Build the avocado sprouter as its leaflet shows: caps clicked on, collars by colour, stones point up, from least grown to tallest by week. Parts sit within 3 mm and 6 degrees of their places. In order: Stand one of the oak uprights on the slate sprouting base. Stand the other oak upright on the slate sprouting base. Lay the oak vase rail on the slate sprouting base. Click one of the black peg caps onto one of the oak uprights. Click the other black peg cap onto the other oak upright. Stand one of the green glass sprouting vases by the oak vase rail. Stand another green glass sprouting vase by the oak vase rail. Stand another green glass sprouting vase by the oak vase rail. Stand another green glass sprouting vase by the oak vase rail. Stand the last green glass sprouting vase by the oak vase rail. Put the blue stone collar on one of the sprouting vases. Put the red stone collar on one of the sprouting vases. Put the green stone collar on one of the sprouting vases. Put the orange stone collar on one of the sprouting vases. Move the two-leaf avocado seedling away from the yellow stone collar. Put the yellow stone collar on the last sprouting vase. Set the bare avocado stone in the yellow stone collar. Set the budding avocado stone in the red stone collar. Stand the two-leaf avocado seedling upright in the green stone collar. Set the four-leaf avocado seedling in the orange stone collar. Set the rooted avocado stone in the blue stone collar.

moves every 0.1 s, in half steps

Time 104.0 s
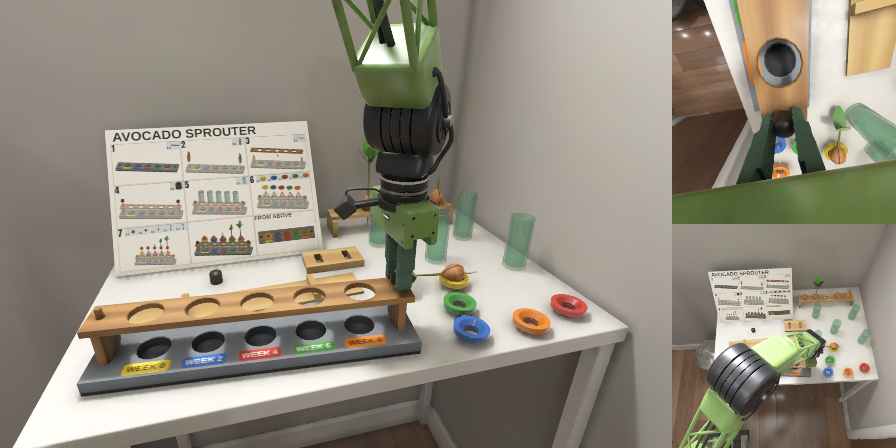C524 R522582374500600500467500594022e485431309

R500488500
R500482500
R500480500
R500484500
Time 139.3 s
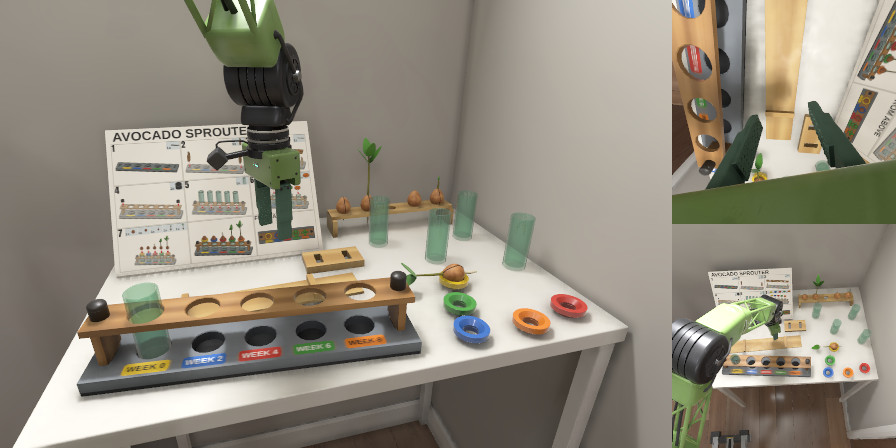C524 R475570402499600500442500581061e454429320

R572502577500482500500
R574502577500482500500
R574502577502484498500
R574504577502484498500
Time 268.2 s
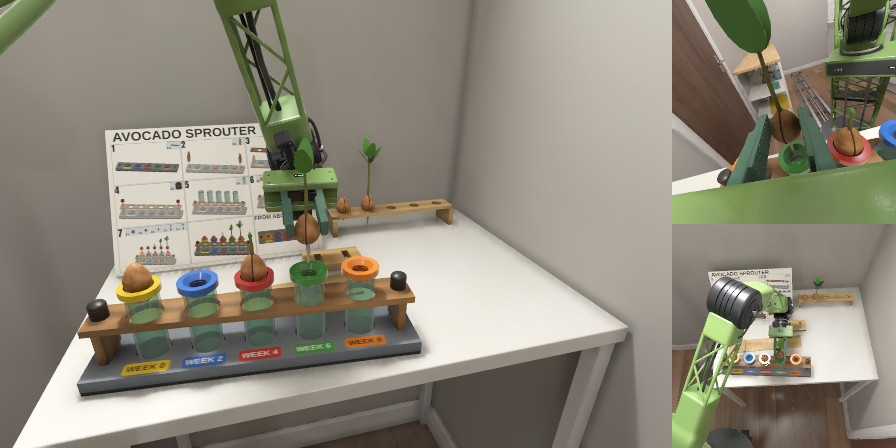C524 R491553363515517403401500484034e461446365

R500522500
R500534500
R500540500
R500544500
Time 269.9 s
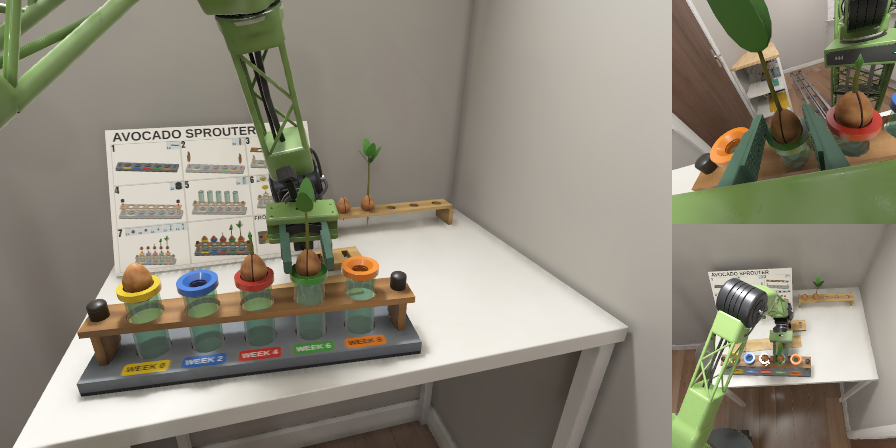C524 R491567364515517403401500484046e463456371

R496496526
R493494535
R494492540502502500500
R505490549508510497500
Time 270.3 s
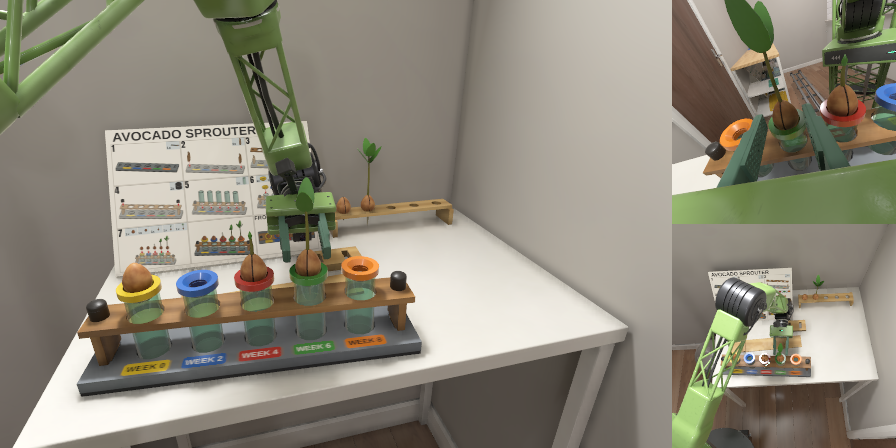C524 R489565371515518403401500485046e462457373

R516490559517520494500
R520502561527534494500
R516514559533544493500
R516522557533550493500
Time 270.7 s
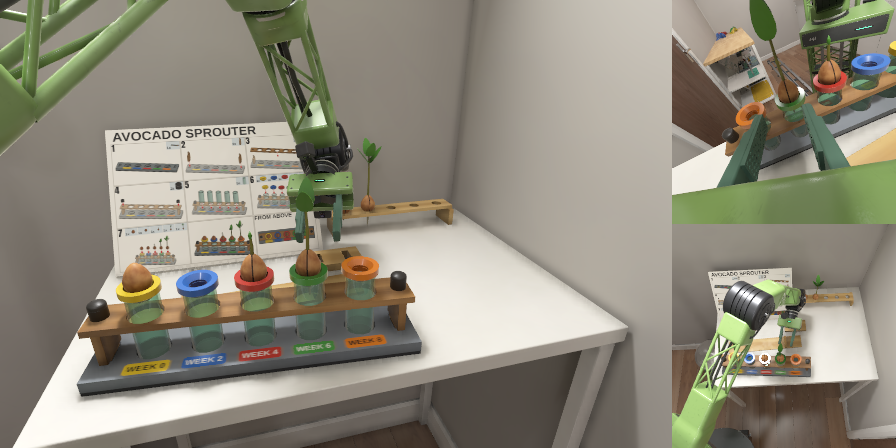C524 R493566384494535406401506509046e469458370

R514522559531552492500
R513522563529554494500
R515520567529556494503
R516520569525558495500
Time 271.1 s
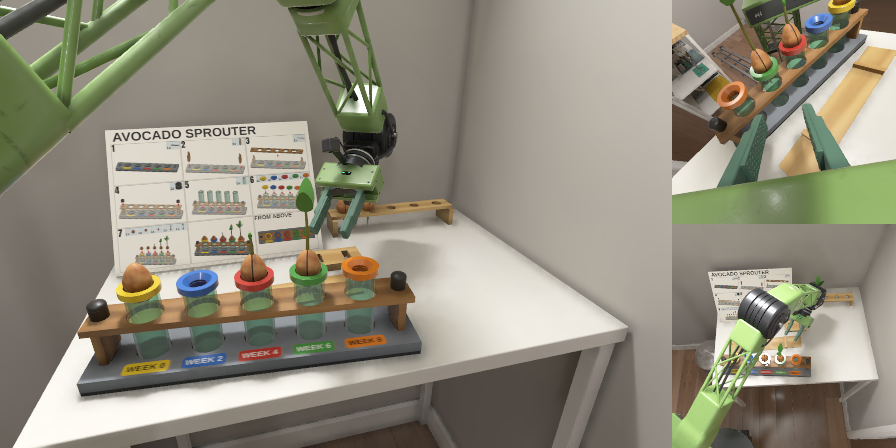C524 R496570397463555425412505547048e482460366

R516518569522558499500
R518518571520560503500
R520516576518562505503
R523514576513562508500
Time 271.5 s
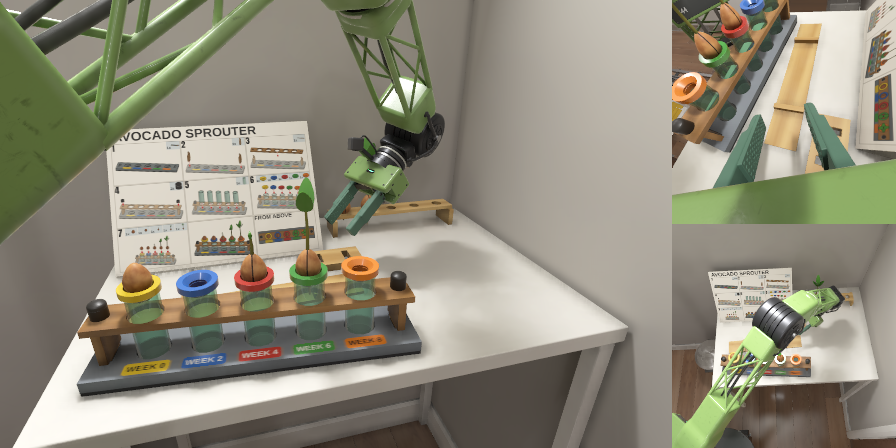C524 R500574413436563456440495580052e494463362

R523512578511562510500
R525512578508562513500
R527512579504562515500
R529512579501560518500
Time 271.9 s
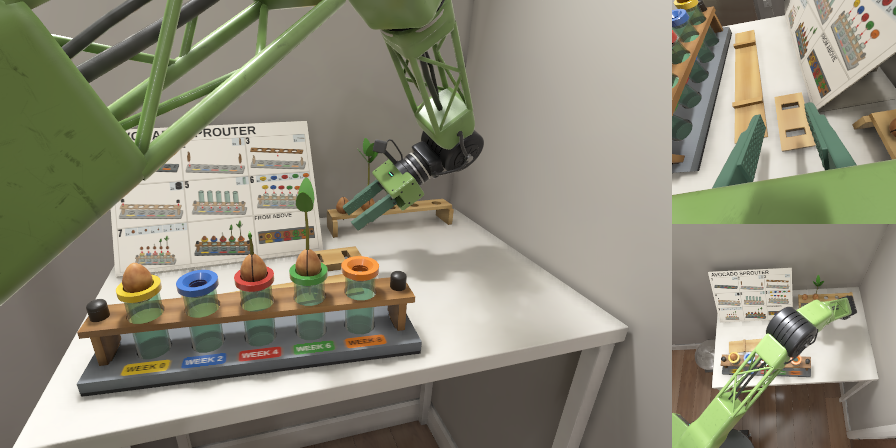C524 R505576430419558492481488597052e505469359

R529508581501560520500
R531508581501560524500
R533508579498558526500
R535508580496556528500
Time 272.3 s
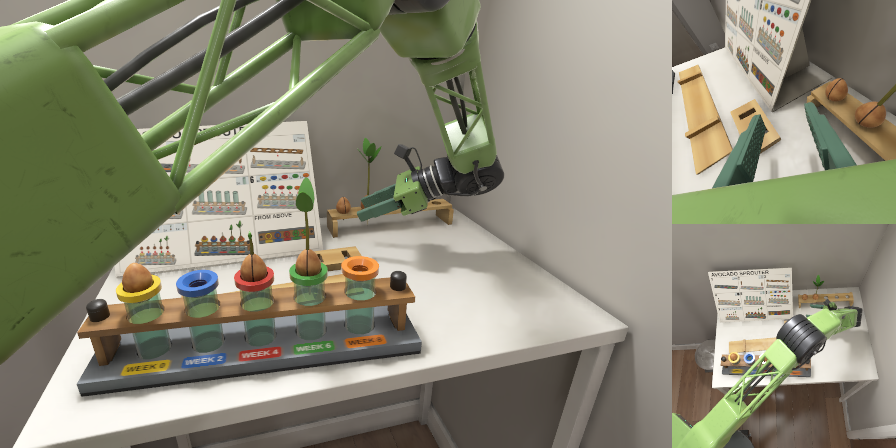C524 R512578447414544527525489596052e512477359

R537508580496554530500
R541508581498546528500
R541512581499534522500
R535514568498520514500
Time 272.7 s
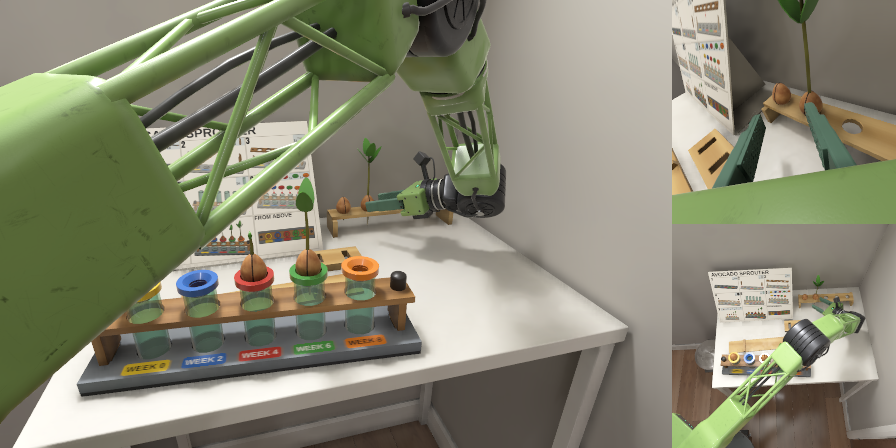C524 R520580465420529553555500583052e517487361

R522510544
R513504522
R505502509
hold
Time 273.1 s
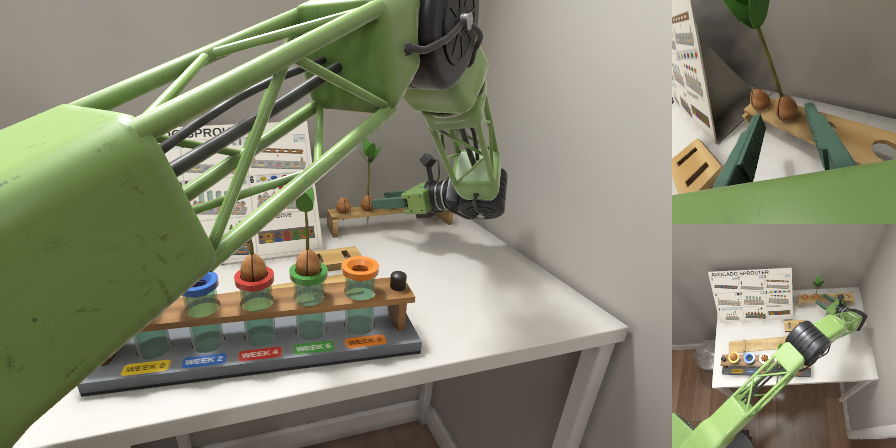C524 R524581471421527556558502581052e518493363

hold
hold
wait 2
R491504509502500500500
R479508517504500501500
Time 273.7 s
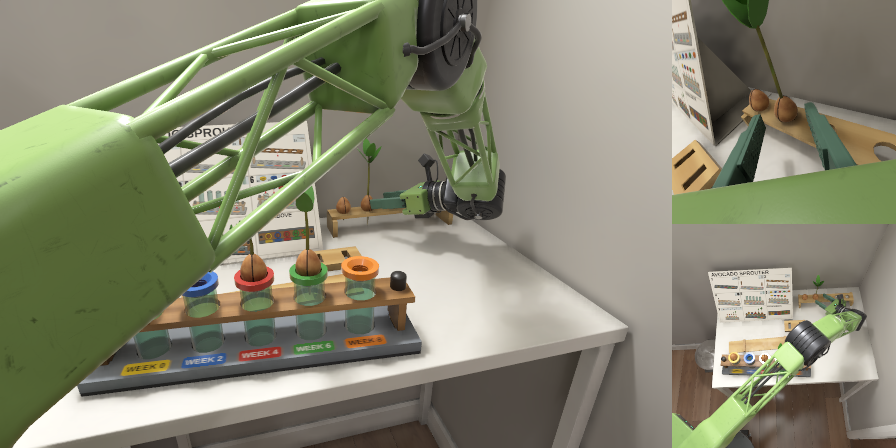C524 R523581471421526556558501581052e517494363

R468512524
R464512525
R469510522
R480508513
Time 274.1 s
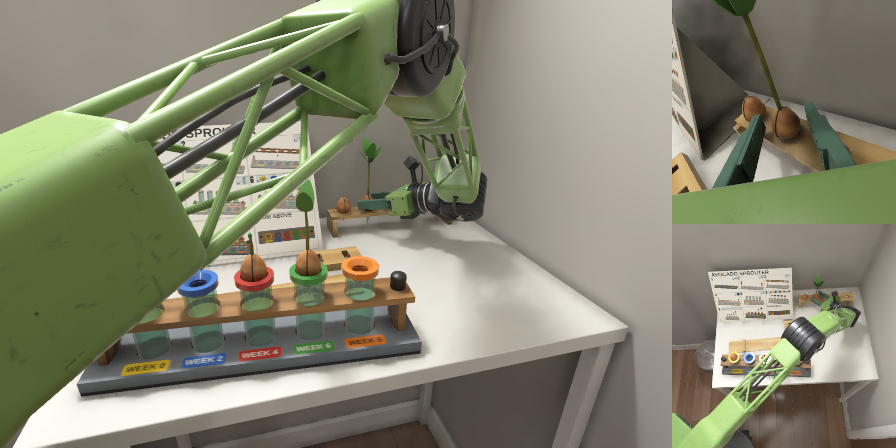C524 R515584477421526556558500581052e513495367

R493502505
hold
R500500500500500500471
hold
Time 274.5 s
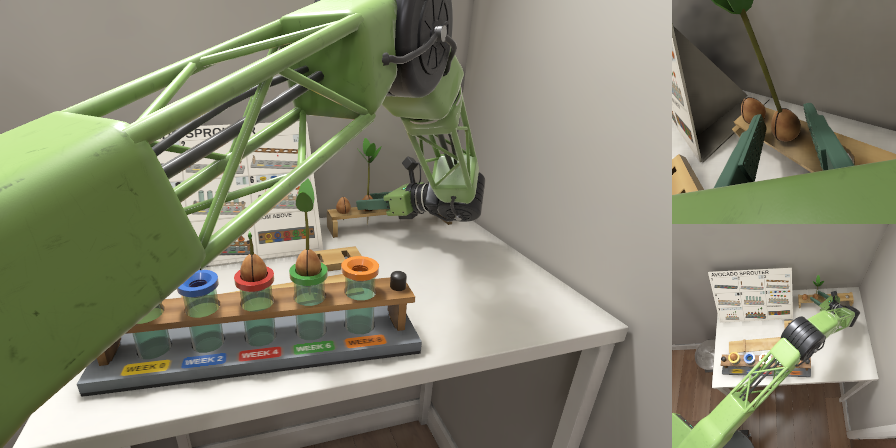C524 R515584477421526556558500581050e513496368

hold
hold
hold
hold
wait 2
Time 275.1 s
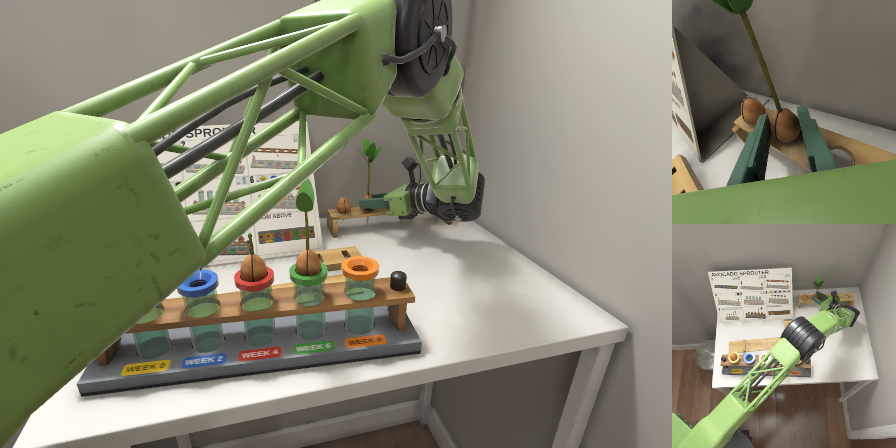C524 R515584477421526556558500581034e513496368

R500484500
R500464500
R500448500
R499444494
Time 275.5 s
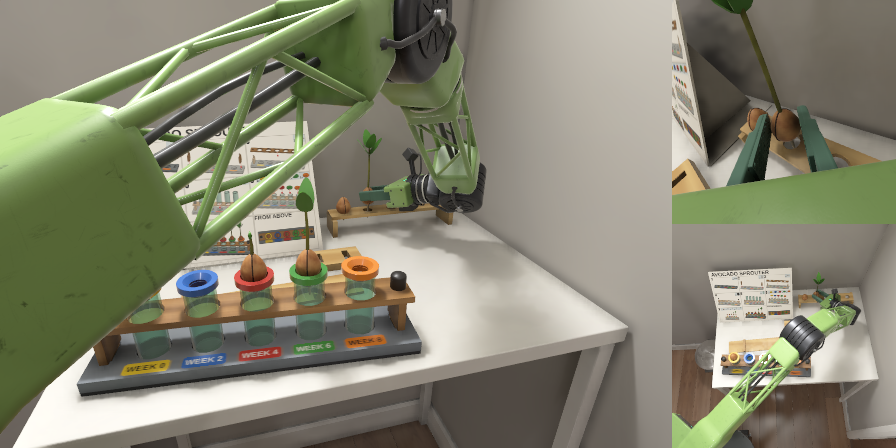C524 R515577477421526556558500581034e512491366

R494450457500494500500
R490460416500488500500
R489468391500478500500
R486472383500466500500
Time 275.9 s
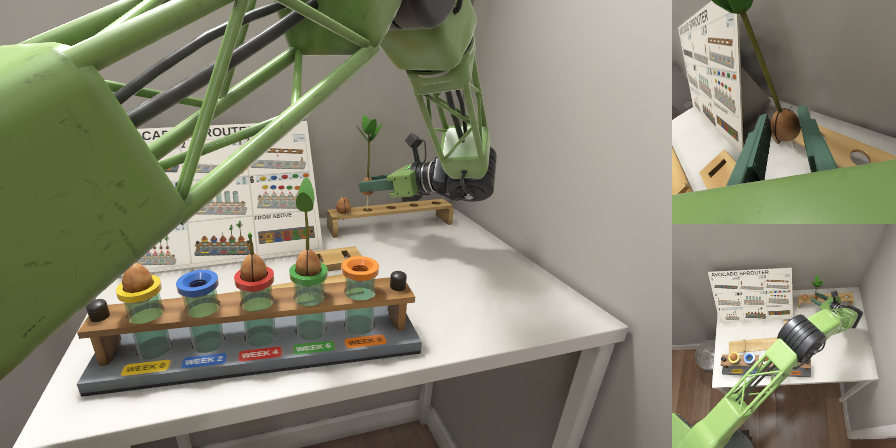C524 R513568462417526550552500586034e512478359

R483474380500462500500
R485472379500462500500
R485470379498460500500
R487472379498460500500
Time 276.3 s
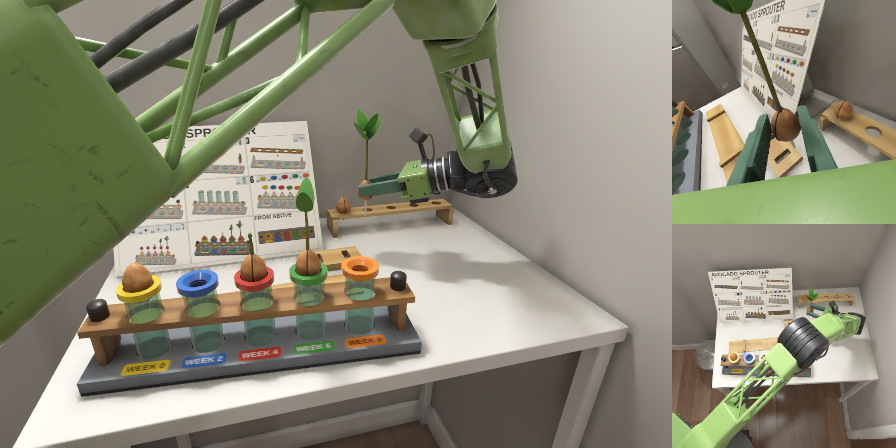C524 R510562436407526526527500596034e514469352

R487474379500460502500
R489472379500462502500
R489474379498462500500
R489472377498460500500
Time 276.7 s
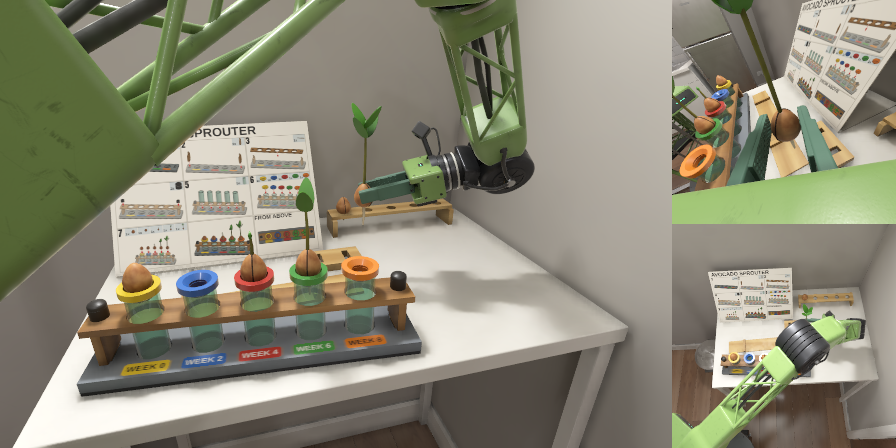C524 R507556410403526501501500600034e514460346

R491472378500460500500
R493474380500462500500
R493476380500466500500
R494484388498472500500
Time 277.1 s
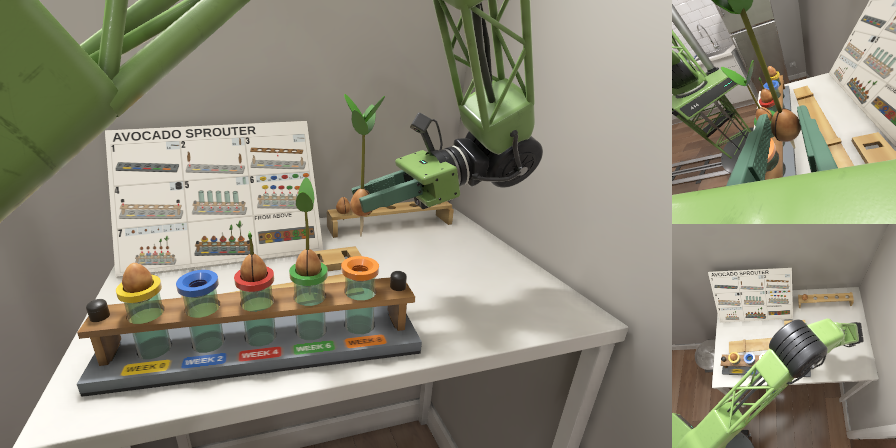C524 R505551387406526479478500597034e511451340

R496500415498482500500
R496512445
R498514471
hold
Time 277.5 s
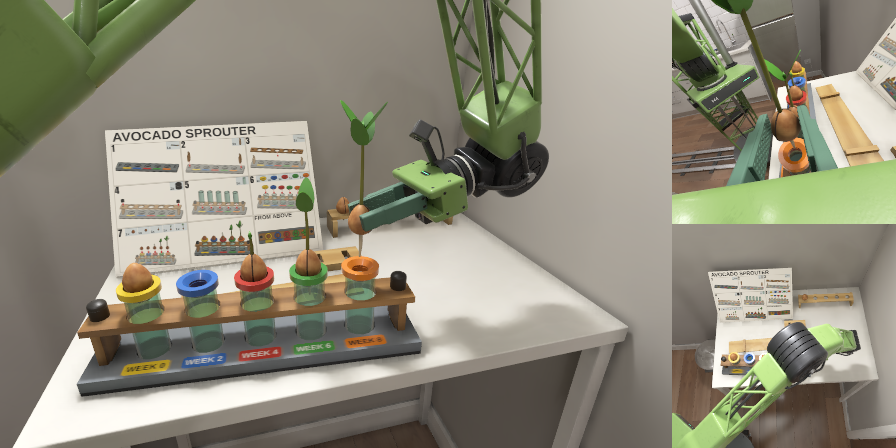C524 R503552371408525469468500595034e512447336

hold
hold
hold
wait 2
R500510498
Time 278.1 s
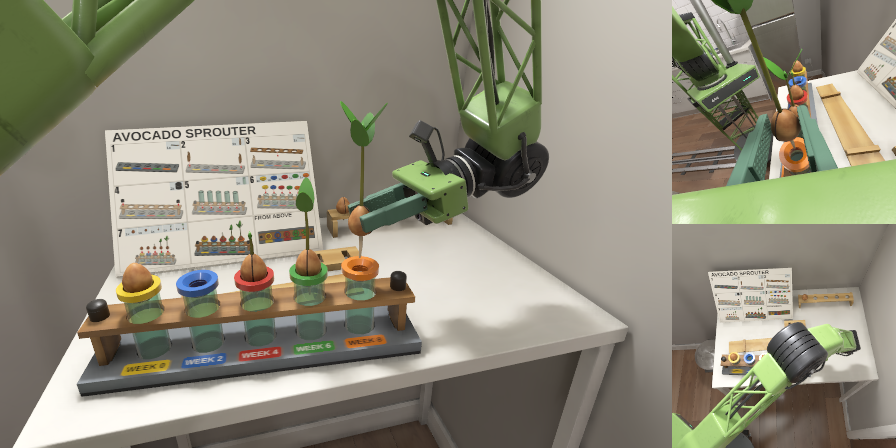C524 R503552370409526469468500595034e512447336

R500520498500500502500
R500528500
R500532500
R500534500
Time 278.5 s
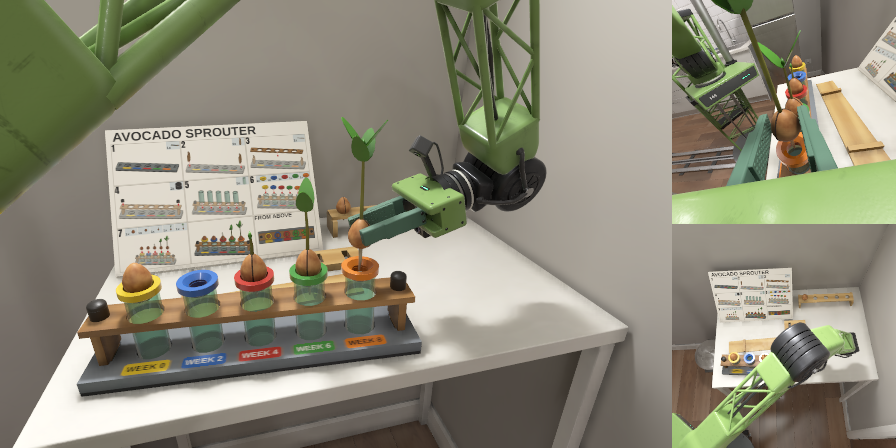C524 R503558370408525469468500595034e514451338

R500534500
R500534500
R500532500
R500524500
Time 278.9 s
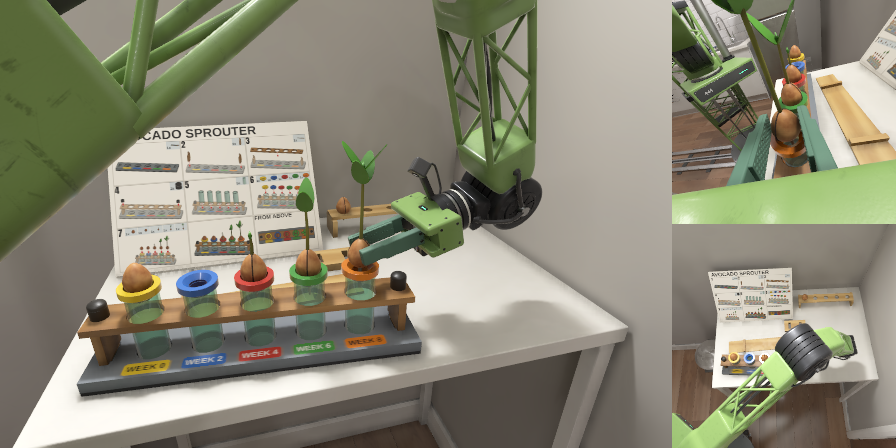C524 R503565370408525469468500595034e516456340

R500516500
hold
hold
R500502500498500498512
